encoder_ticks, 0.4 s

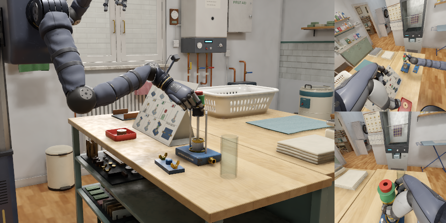R joints 2 31 -2 109 -16 -83 119, 521 -470 201, 66 -10 -74, -14 -99 0, 26, tips 16 18 124, 15 72 125, 7 45 63, -10 43 56, -22 42 51. L joints 95 28 -53 104 100 -85 40, 424 -7 592, -26 -23 -94, -67 75 0, 47, tips 15 -4 125, 15 -89 126, 6 -43 74, -10 -40 66, -21 -39 59. Torso joints 924. Camera -324 -1482 436, 56 81 -19, 82 -57 0
2065,2402,2030,3287,1864,1104,3406,26,16,18,124,15,72,125,7,45,63,-10,43,56,-22,42,51,3127,2371,1444,3235,3184,1078,2498,47,15,-4,125,15,-89,126,6,-43,74,-10,-40,66,-21,-39,59,924

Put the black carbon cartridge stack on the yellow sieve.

2060,2397,2028,3277,1857,1116,3412,10,17,35,121,17,56,121,7,45,63,-10,43,56,-21,41,52,3127,2371,1445,3236,3185,1078,2499,47,15,-4,125,15,-88,126,6,-43,74,-10,-41,66,-21,-40,59,924
